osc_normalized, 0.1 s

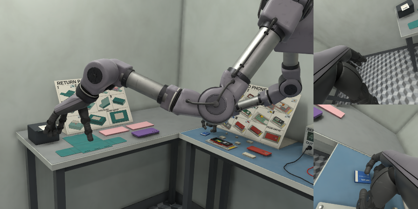R 358 -484 29, 5 5 -100, 70 -71 0, 21, tips 16 21 108, 23 72 110, 5 44 74, -11 40 66, -27 38 59. L 592 425 266, 0 0 -100, -100 0 0, 96, tips 15 12 123, 26 -105 124, 5 -106 125, -16 -106 122, -40 -102 103. Base. Camera 45 1195 607, 34 -91 -25, -93 -36 4

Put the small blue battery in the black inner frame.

[0.034, -0.037, -0.017, 0.000, 0.000, 0.136, 0.56, 0.000, 0.000, 0.000, 0.000, 0.000, 0.000, 0.000, 0.000, 0.000, 0.000, 0.000, 0.000, 0.000, 0.000, 0.000, 0.000, 0.000, 0.000, 0.000, 0.000, 0.000, -1.00, 0.000, 0.000, 0.000, 0.000, 0.000, 0.000, 0.000, 0.000, 0.000, 0.000, 0.000, 0.000, 0.000, 0.000, 0.000, 0.000, 0.000, 0.000]
